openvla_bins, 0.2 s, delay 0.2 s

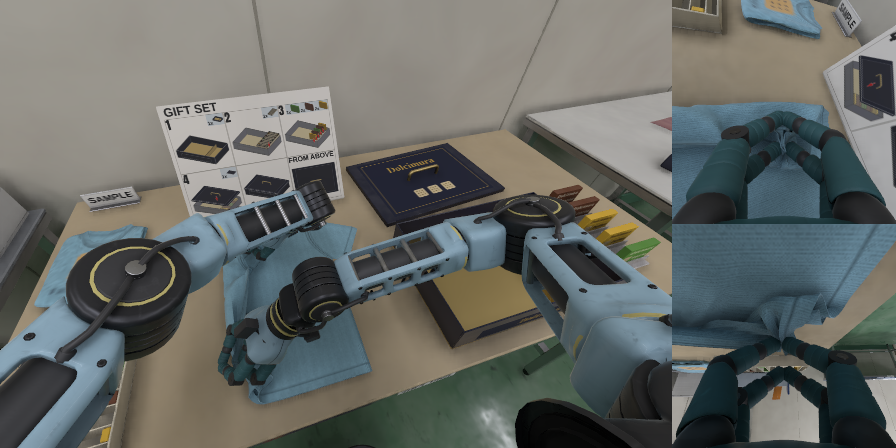R -169 232 469, -66 65 37, 29 68 -67, 0, tips 18 -11 128, 19 5 126, -19 5 127, -19 -5 127. L -204 43 644, -73 36 58, -7 -89 46, 0, tips 19 3 130, 19 -5 132, -19 -9 128, -19 8 128. Base. Head -17 46. Camera 552, 0 -69 -72

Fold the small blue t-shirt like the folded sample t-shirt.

128 128 128 128 128 128 122 128 124 128 128 133 128 128 131 128 128 125 128 128 128 128 128 128 128 0 128 128 128 128 128 128 128 128 128 128 128 128 128 128 128 128 128
